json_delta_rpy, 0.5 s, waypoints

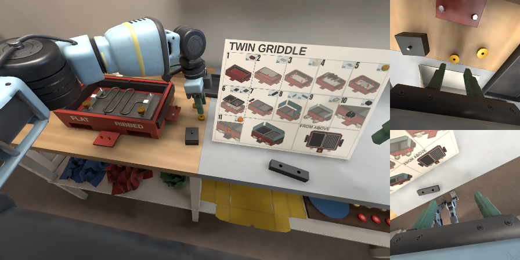R 426 -346 195, 1 0 -100, -25 -97 0, 80. L 613 62 64, -1 -20 -98, 100 0 0, 40. Base. Head 10 50. Camera 198 13 432, 63 11 -77, 17 -98 0

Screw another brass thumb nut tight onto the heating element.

{"right": {"position": {"x": -0.2, "y": 0.2, "z": 0.0}}, "left": {"position": {"x": -3.5, "y": -0.5, "z": -48.4}, "rotation": {"roll": -0.3, "pitch": -0.2, "yaw": 0.1}}, "base": {"forward": 0.1, "left": 0.2, "turn_left": 0.0}}
